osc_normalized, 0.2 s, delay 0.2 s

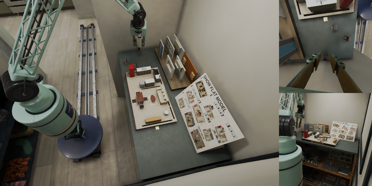R 807 369 146, 7 23 -97, -95 32 0, 42. Base. Camera 540 -605 949, 14 52 -84, 96 -28 -1

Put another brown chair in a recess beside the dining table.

[0.024, 0.086, -0.098, 0.010, -0.005, -0.005, 0.52, 0.000, 0.000, 0.000]
